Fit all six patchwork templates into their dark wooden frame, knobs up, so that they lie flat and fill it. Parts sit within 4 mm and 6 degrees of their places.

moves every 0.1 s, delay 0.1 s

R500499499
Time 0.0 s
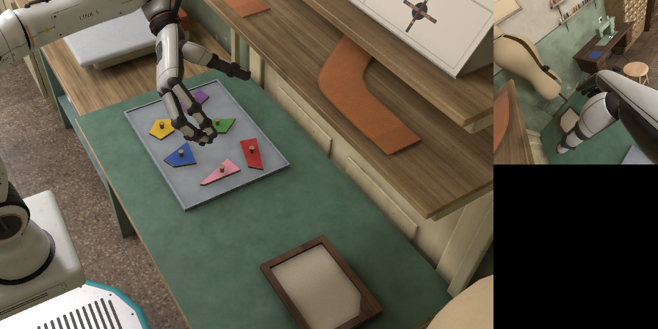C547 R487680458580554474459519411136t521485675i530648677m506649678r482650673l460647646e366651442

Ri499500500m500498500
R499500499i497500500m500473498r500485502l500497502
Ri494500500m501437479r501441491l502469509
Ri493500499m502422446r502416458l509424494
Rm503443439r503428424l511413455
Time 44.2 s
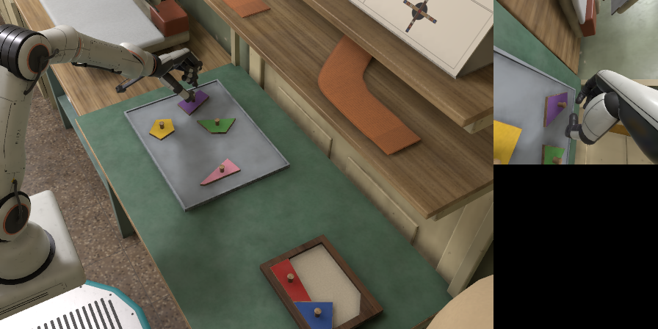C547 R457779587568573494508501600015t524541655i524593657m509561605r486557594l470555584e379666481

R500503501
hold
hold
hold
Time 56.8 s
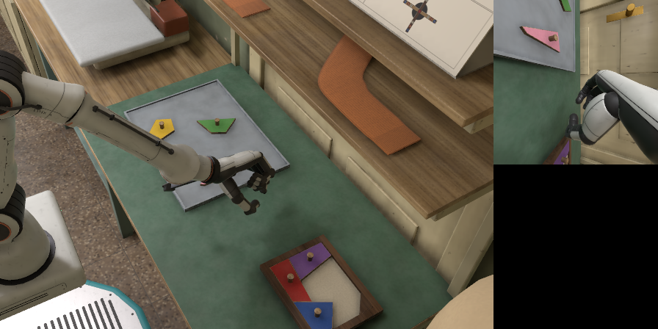C547 R505774475563573475538500593016t524540654i524593656m509561605r486557593l469556584e381654441

R470500533500501501500
R474500530
R475500529
R476500528501500500500
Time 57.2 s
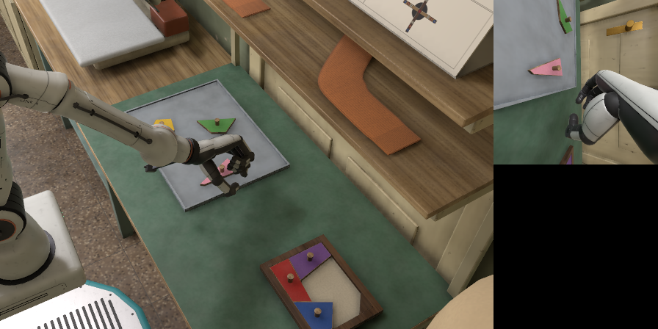C547 R493774488562573473539500592016t524540654i524593656m509561605r486557593l469556584e375652443

R476499528501501500500
R475499529
R473499530
R473499531501501500500
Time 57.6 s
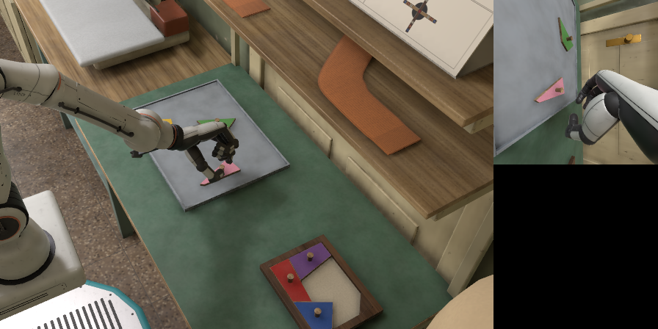C547 R482774501562573473540500592016t524540654i524593656m509561605r486557593l469556584e371652444

R471499533
R468500536500501501500
R467499537500501501500
R466499537
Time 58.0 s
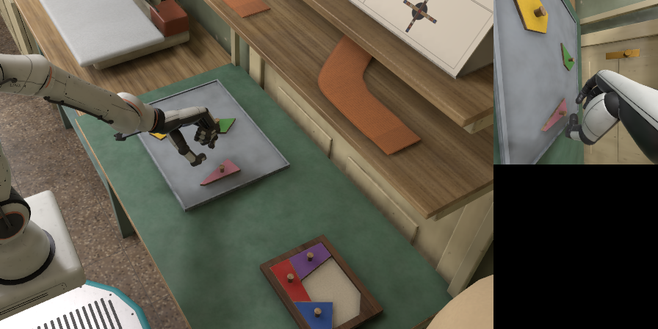C547 R468774517562573472542500591016t524540654i524593656m509561605r486557593l469556584e369652448

R467499537501501501500
R466499538
R467500538500501500500
R467500538500501500500
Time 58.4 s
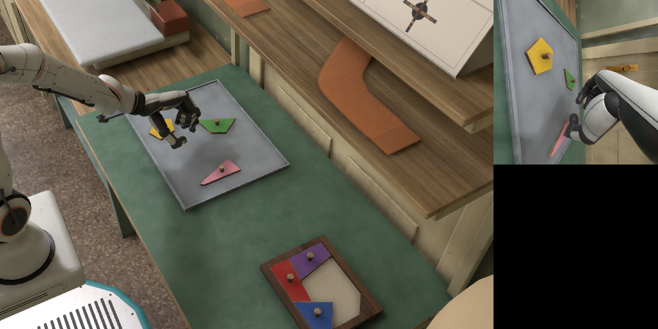C547 R456774531561574471543500590016t524540654i524593656m509561605r486557593l469556584e368652452

R467501538500501501500
R468501536501501501500
R470504533
R475509528500501500500
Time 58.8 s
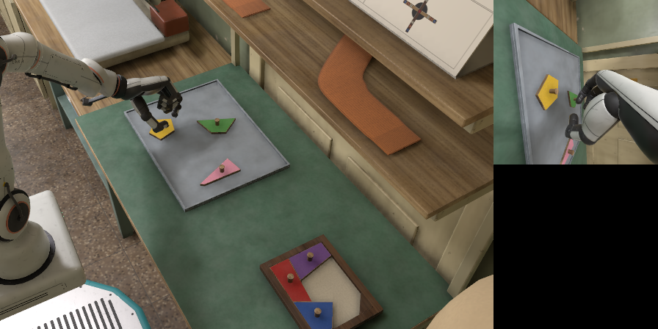C547 R441775548560574470545500589016t524540654i524593656m509561605r486557593l469556584e366655461

R483512520
R492513509
R497509502
hold
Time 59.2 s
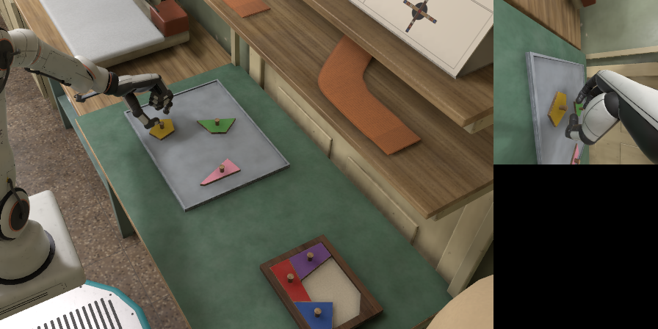C547 R435780555560573469546500589016t524540654i524593656m509561605r486557593l469556584e366658471

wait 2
R500499499
hold
R501499498
hold
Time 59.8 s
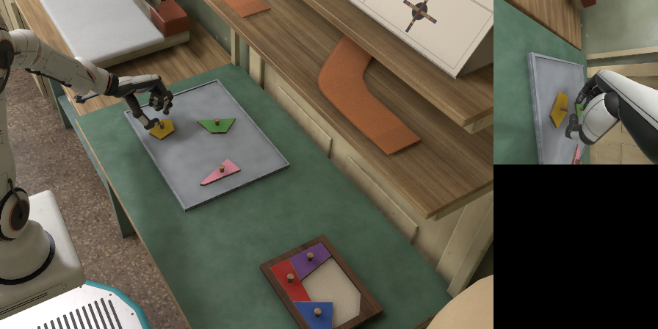C547 R435781555560574469546500589016t524540654i524593656m509561605r486557593l469556584e366658471

hold
hold
R500508499
R500516499
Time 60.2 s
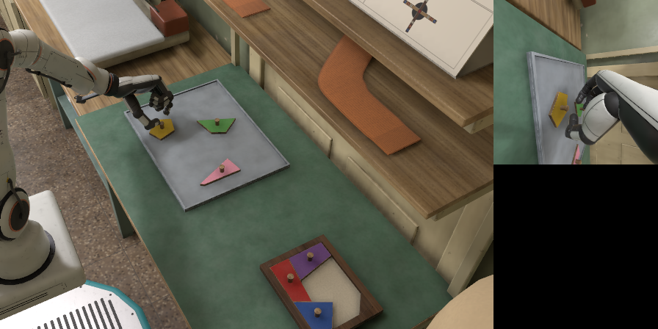C547 R435781555560574469546500589016t524540654i524593656m509561605r486557593l469556584e366658471

R500518499
R500513499
R499507499
R499502499
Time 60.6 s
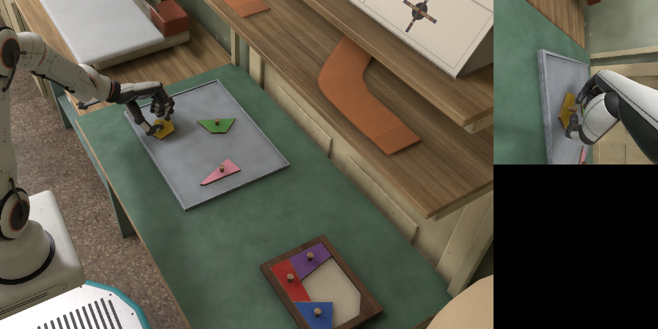C547 R435787555560574469546500589016t524540654i524593656m509561605r486557593l469556584e367661476

hold
Rt500502500i500497500
Rt500505500i500495500
hold
Ri500495500
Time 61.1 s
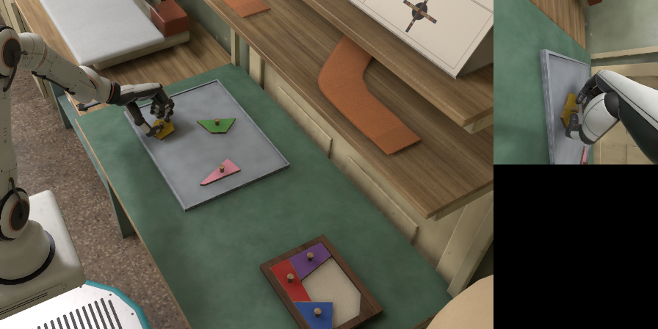C547 R435788555560574469546500589011t524543654i525590657m509561605r486557593l469556584e367661476

Rt500502500i501495500
Ri501495500
Rt500502500i501495500
Rt500503500i500495500
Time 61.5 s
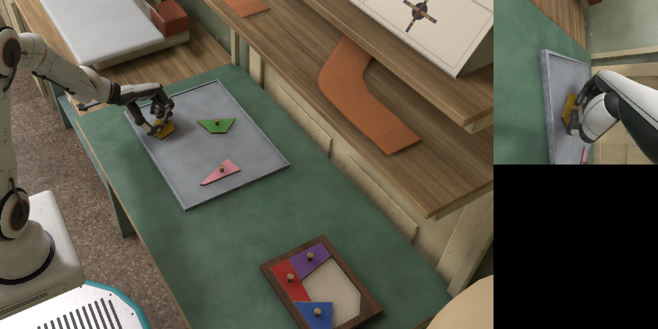C547 R435788555560574469546500589006t524546654i526585657m509561605r486557593l469556584e367661476

Rt500504500i500495500
Rt500504500i500494500
Rt500499500i500499499l501500500
Rt500500499i500499498m500500499r500500499l501500499
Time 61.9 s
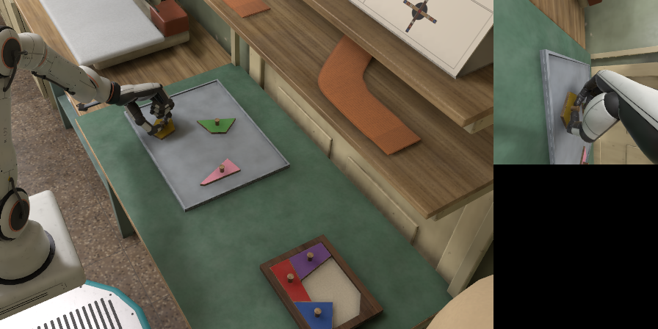C547 R435788555560574469546500589002t524548655i526581658m509561605r486557593l469556584e367661476

Rm500501498r500500498l501500498
Rt500502499i500498499m500500497r500500497
Ri500498500l500500498
hold
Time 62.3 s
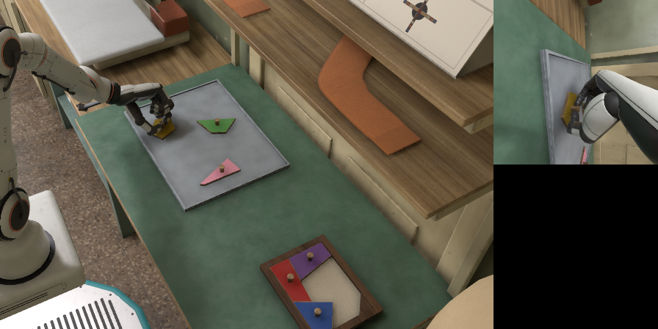C547 R435788555560574469546500589002t524548654i526581656m509562602r486557591l470556582e367661476

Rm500500499
R500498498
R501490498
R503480496
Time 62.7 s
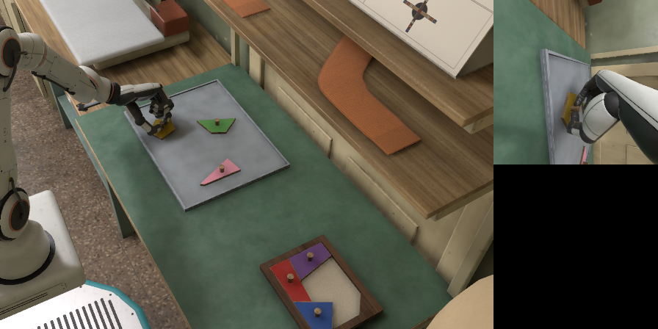C547 R435787555560574469546500589002t524548654i526580657m509562601r486557590l469556582e367660475

R508472489501499501500
R514471480500498501500
R522477471500497500500
R529486463500496500500
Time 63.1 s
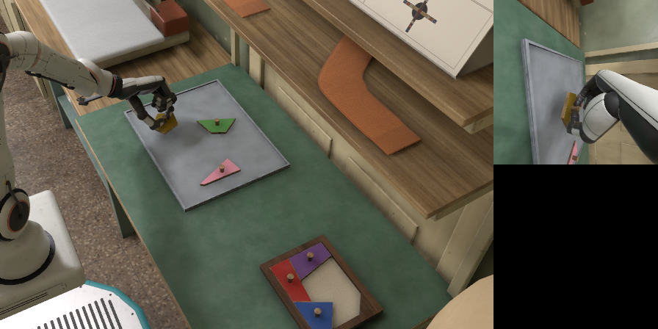C547 R440777549560574471543500590002t524548654i526580657m509562601r486557590l469556582e366656466

R532493458500496500500
R534497456500496500500
R533499457500495500500
R532499458500495500500
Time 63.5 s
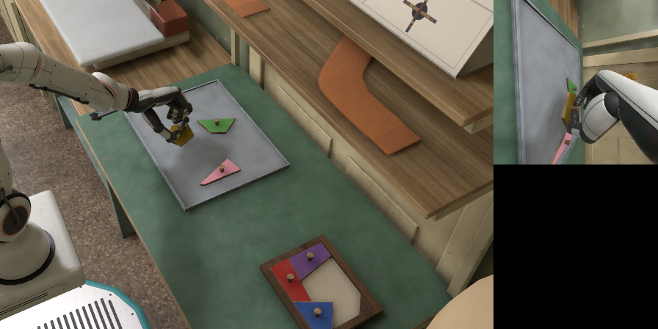C547 R456774529562574476536500593002t524548654i526580657m509562601r486557590l469556582e367652450

R528499462500496499500
R524500467500497499500
R522500471500497499500
R520499474
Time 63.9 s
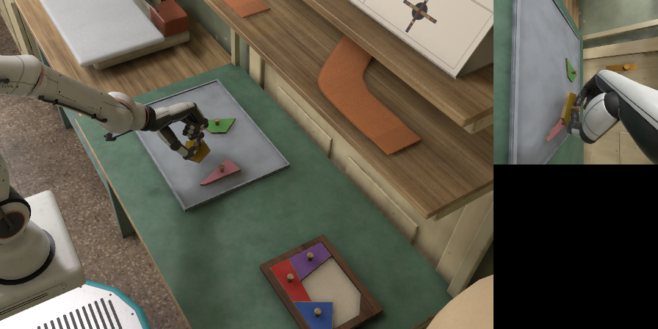C547 R466774517564574480531500595002t524548654i526580657m509562601r486557590l469556582e366651445

R518499476499498500500
R517499477499498500500
R518499477500498499500
R517500478500498499500
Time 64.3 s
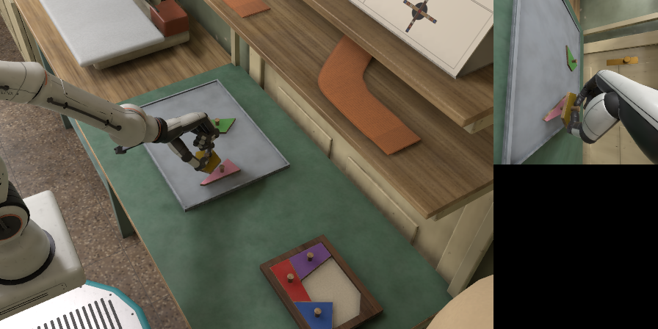C547 R473774507564574481528500596002t524548654i526580657m509562601r486557590l469556582e367651442

R517500478500498500500
R517499478500498500500
R518499477500498500500
R519499474499497500500
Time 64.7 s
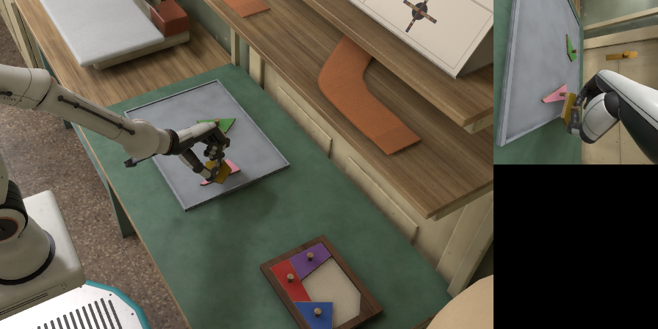C547 R481774498565574484524500597002t524548654i526580657m509562601r486557590l469556582e369651441

R521499472499497500500
R524498469500497500500
R527499465500496500500
R531499459500496500500
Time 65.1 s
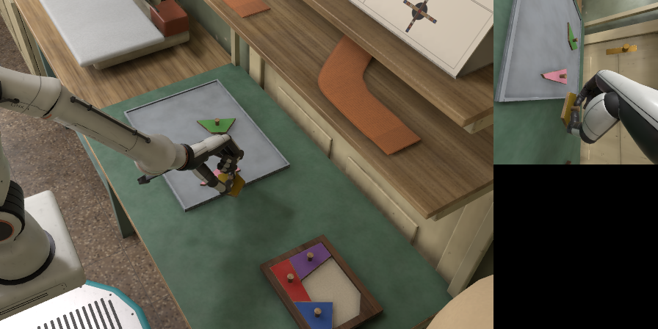C547 R491774485566574488518500598002t524548654i526580657m509562601r486557590l469556582e374652440

R532500458500496500500
R533500458500496500500
R533499457499496500500
R532499457499496500500
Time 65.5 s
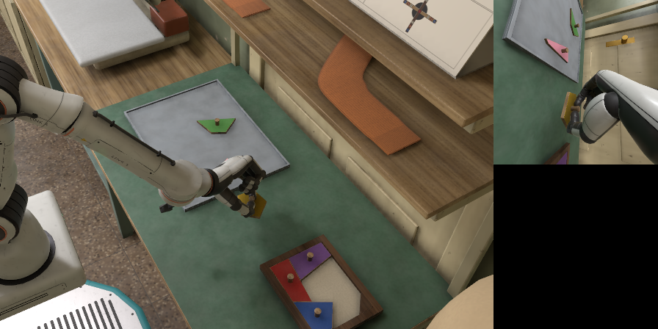C547 R505774467566574493511499599002t524548654i526580657m509562601r486557590l469556582e384654436

R533499457500496499500
R533499458500496499500
R532499458499496500500
R533499458499495500500
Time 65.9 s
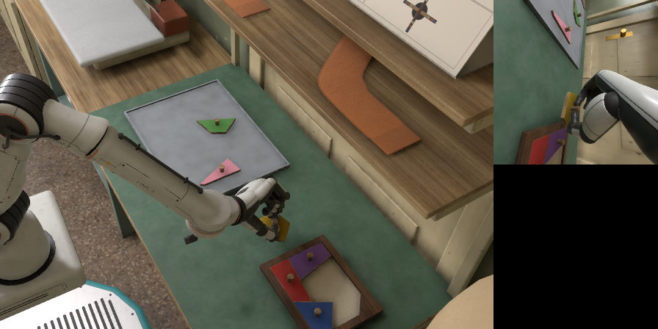C547 R520774449567574498504500600002t524548654i526580657m509562601r486557590l469556582e397659430

R532499459500496499500
R533499458500496499500
R533501457500496500500
R531505459500496500500
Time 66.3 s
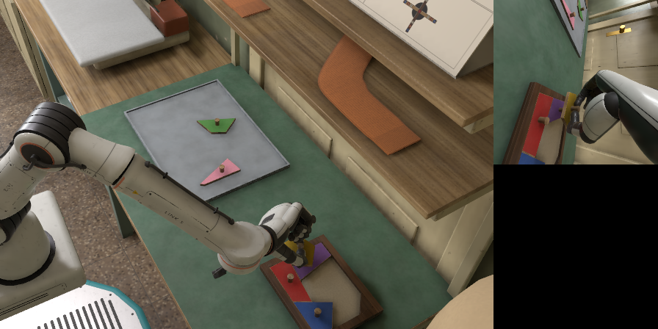C547 R534774431567574503496500600002t524548654i526580657m509562601r486557590l469556582e410668421

R526511466500497499500
R520516474499498499500
R511517486499499499500
R504514495
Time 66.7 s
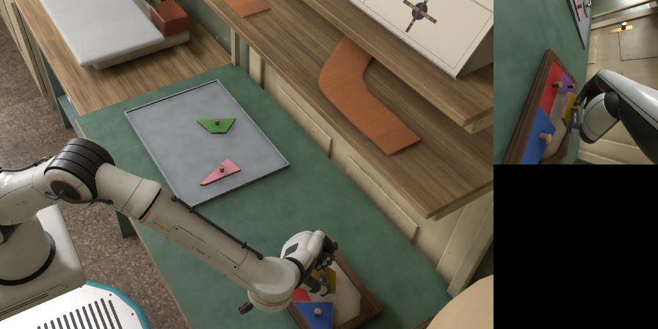C547 R545782417566575507490500600002t524548654i526580657m509562601r486557590l469556582e423684411

R500507499
hold
hold
hold
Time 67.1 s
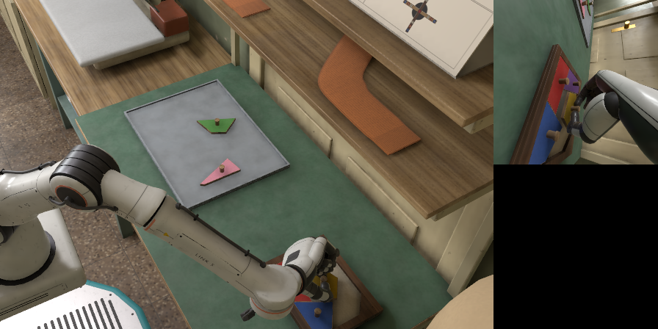C547 R545784416567574506491500600002t524548654i526580657m509562601r486557590l469556582e424685411

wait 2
R498498502500499500500
hold
R498498501
hold
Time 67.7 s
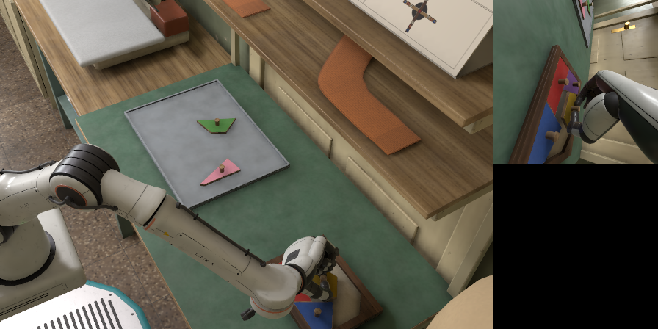C547 R545784417566574506490500600002t524548654i526580657m509562601r486557590l469556582e423684411

hold
R498500500
R498501500500501500500
R498502500
R499503500
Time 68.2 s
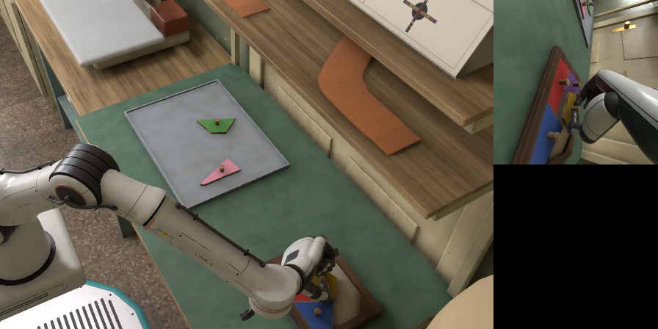C547 R545784417566575506491500600002t524548654i526580657m509562601r486557590l469556582e423684411

R499504500
R499504500
R497503500
R495503499
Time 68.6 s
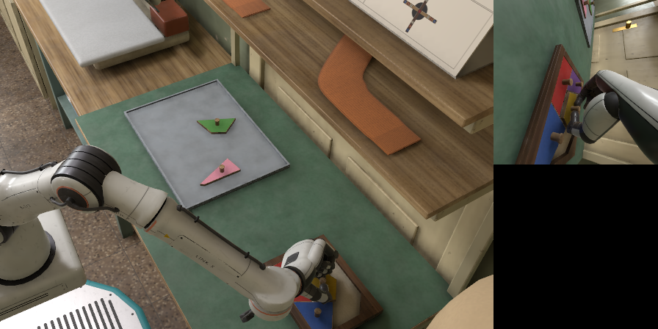C547 R545786417566575506491500600002t524548654i526580657m509562601r486557590l469556582e424685411

R495501499
R495500499
hold
hold
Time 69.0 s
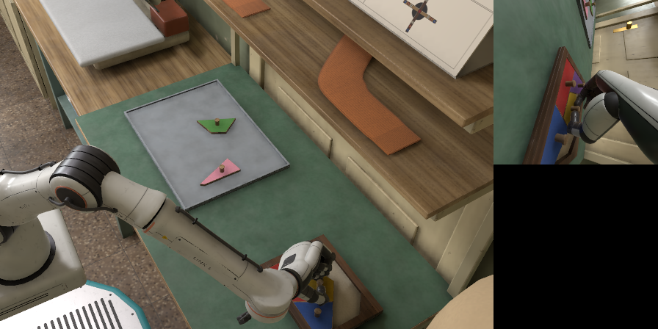C547 R543788416566574506491500600002t524548654i526580657m509562601r486557590l469556582e424685411

hold
Rt500501500i500499500
Rt500501500i500500501
Rt500499500i500501500
Rt500498500i500502500
Rt500497500i500503500
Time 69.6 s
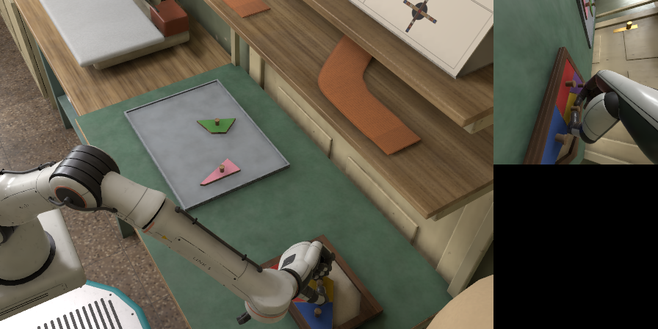C547 R543787416566575506491500600004t524546655i526582657m509562601r486557590l469556582e423685411

Rt500497500i499504500
Rt500492500i498512499m500500502r500500501l500500501
Rt500495500i498512499m500500503r500500502l500500502
Rt500497500i499507500r500500503
Ri500501500m500500502l501500502
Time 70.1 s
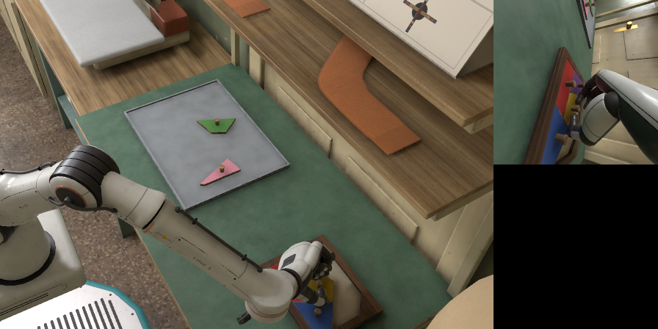C547 R543788416566575506491500600015t524540655i524592656m509562603r486557591l469556582e423685411

hold
hold
Rt501501500i500499500
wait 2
R498490501500500499500
R497481503500501499500
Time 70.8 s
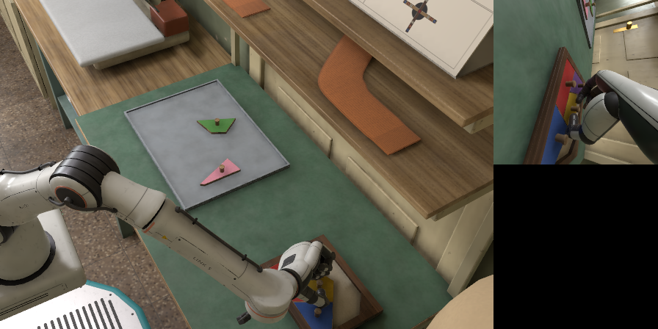C547 R543787416566575506491500600015t524541655i524593657m509561605r486557594l470555584e423684411

R494473510500503499500
R490472520500505499500
R486477531500507498500
R482485540500509498500
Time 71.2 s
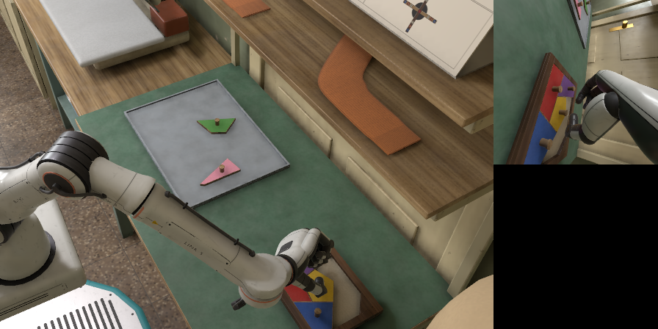C547 R541778420568573503495500600015t525541655i524593657m509561605r486557594l470555584e418677415

R478492546500511498500
R477496547500512498500
R477499547500512498500
R477499547500512498500
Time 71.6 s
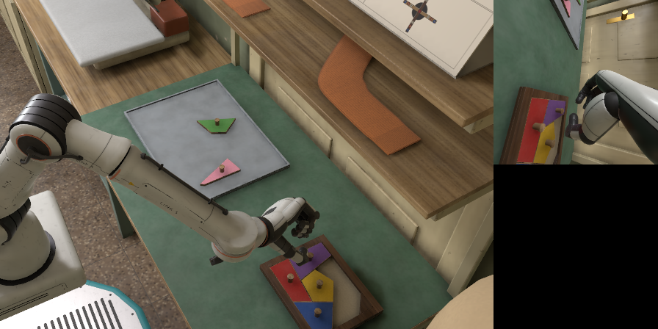C547 R533774438570571492512500599015t525541655i524593657m509561605r486557594l470555584e406665426

R477499547499511498500
R478499545499510499500
R481499538500509499500
R485499530500507499500
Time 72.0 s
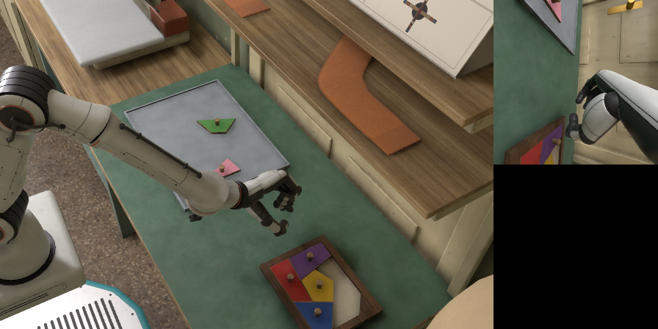C547 R523774460568570478531500595015t525541655i524593657m509561605r486557594l470555584e394658438

R486499527500506499500
R488499525500506499500
R489499523500505499500
R490499520500504499500
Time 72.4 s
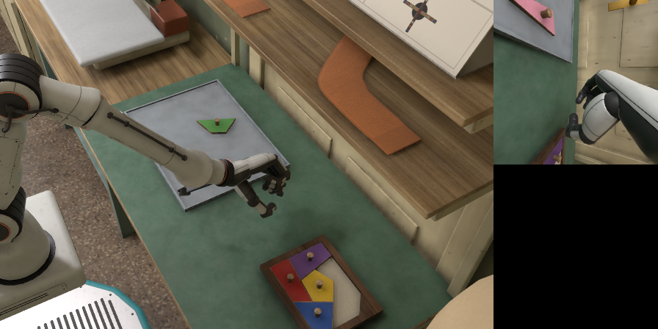C547 R518774471566569470541500591015t525541655i524593657m509561605r486557594l470555584e390657442

R491499519500505499500
R491499519500505500500
R490499520500505500500
R490499520500505500500
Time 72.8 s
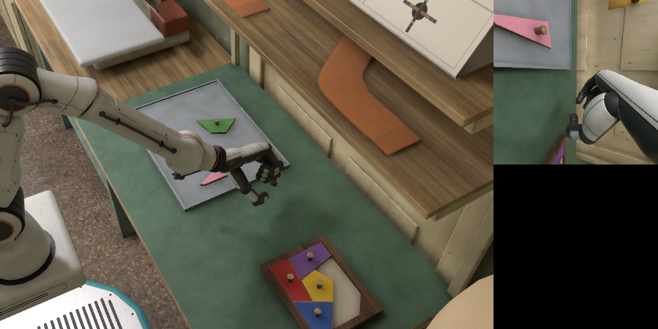C547 R514774478564569466547500588015t525541655i524593657m509561605r486557594l470555584e388656445

R490500520500505500500
R491499520500505499500
R490499521500505499500
R489499524500506500500
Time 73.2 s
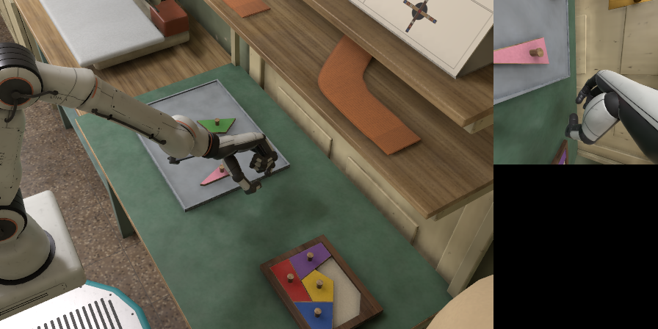C547 R510774487562568461554500584015t525541655i524593657m509561605r486557594l470555584e387656449

R487498527500507500500
R486498530500507500500
R483500534500509500500
R481500541500511500500
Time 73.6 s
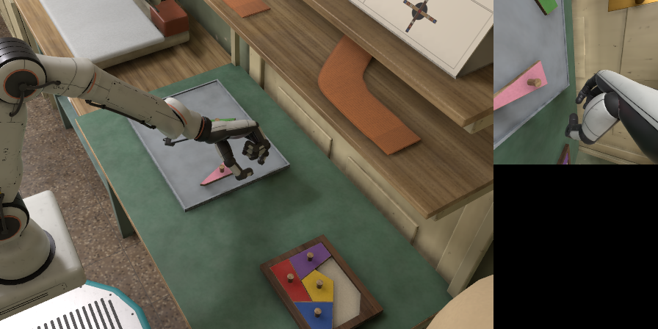C547 R505774498558568455562500579015t525541655i524593657m509561605r486557594l470555584e386657455

R479499544500511500500
R479499546501512501500
R479499545501512501500
R479499546501512501500
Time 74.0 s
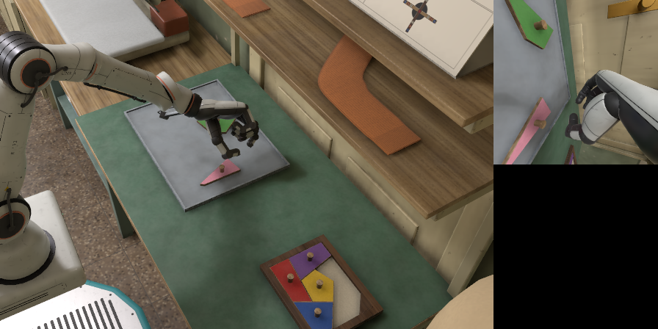C547 R496774516549569446574500567015t525541655i524593657m509561605r486557594l470555584e387662467

R479499545501512501500
R479499546501512501500
R479500545501512500500
R479501544501511500500
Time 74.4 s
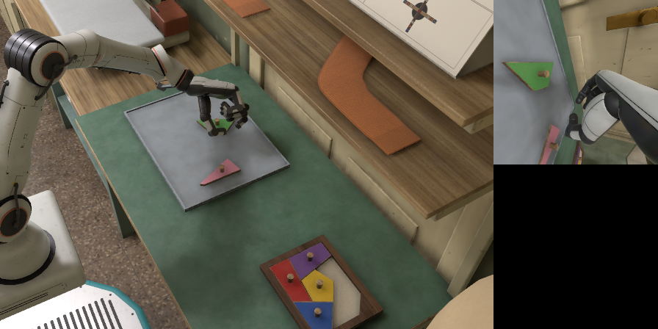C547 R486774536537571440585500552015t525541655i524593657m509561605r486557594l470555584e387670482

R481505540501510501500
R485509533501509501500
R491513521501506500500
R495513510501502500500
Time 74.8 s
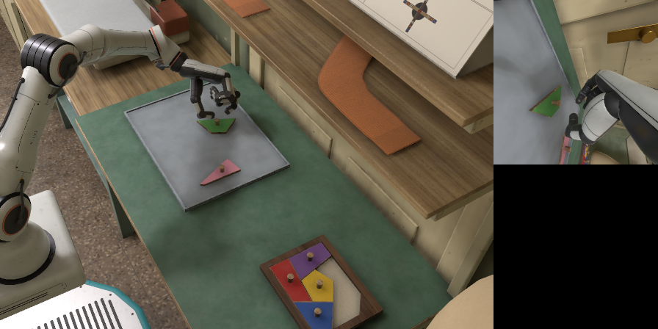C547 R477777554526572435593500538015t525541655i524593657m509561605r486557594l470555584e388683496

R498508502
hold
R500499499
hold
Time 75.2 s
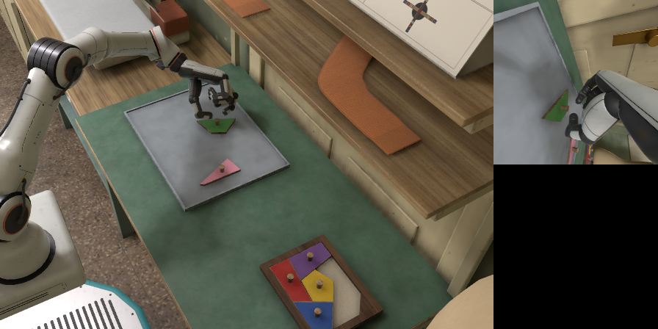C547 R476780557525572435593500536015t525541655i524593657m509561605r486557594l470555584e388686499

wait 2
R500499498
R501499497
hold
R500499498
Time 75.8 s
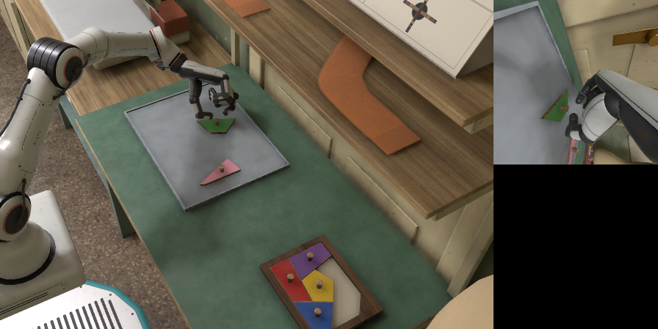C547 R476781557525572436593500536015t525541655i524593657m509561605r486557594l470555584e388686499

hold
hold
R499507499500501500500
R499515499
R500518499
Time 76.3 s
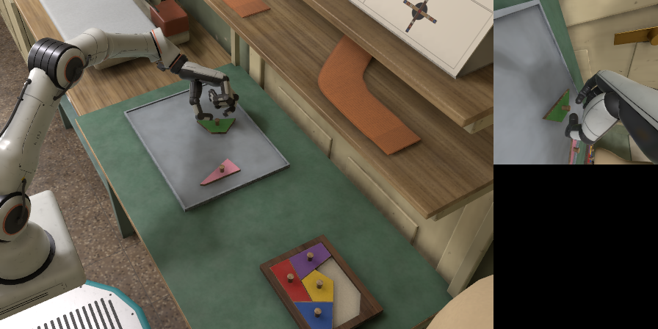C547 R476783556524572435594500535015t525541655i524593657m509561605r486557594l470555584e388687499

R500513499
R499507498
hold
hold
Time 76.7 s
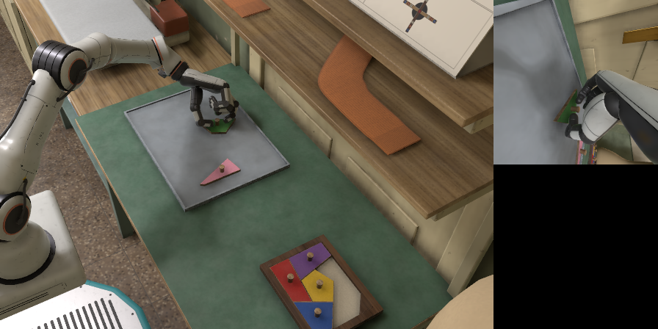C547 R476788556524572435594500535015t525541655i524593657m509561605r486557594l470555584e389690501

Rt500502500i500497500
Rt500504500i501495500
hold
Rt500503500i501495500
Rt500502500i500495500
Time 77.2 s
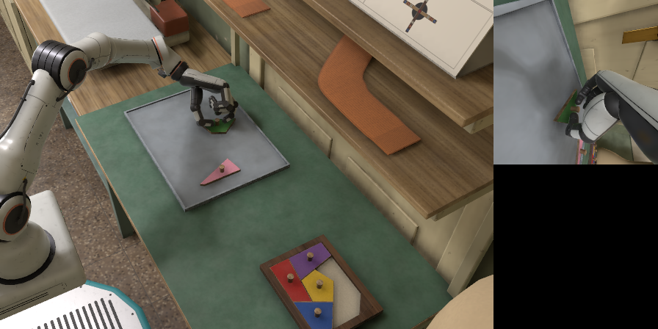C547 R476788556524572435594500535010t525544655i525589657m509561605r486557594l470555584e389690501

Rt500502500i500495500
Rt500503500i500495500
Rt500504500i501495500
Rt500504500i501495500
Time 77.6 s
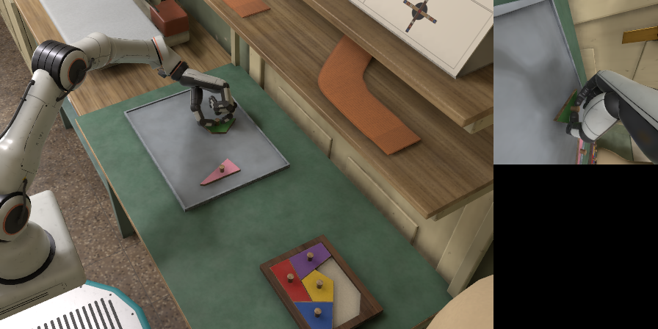C547 R476788556524572435594500535004t525547655i525583657m509561605r486557594l470555584e389689501

Rt499500500i501495500
Rt500500499i500499499r500500499l500500499
Rm500500498r500500498l500500498
Rr500500497
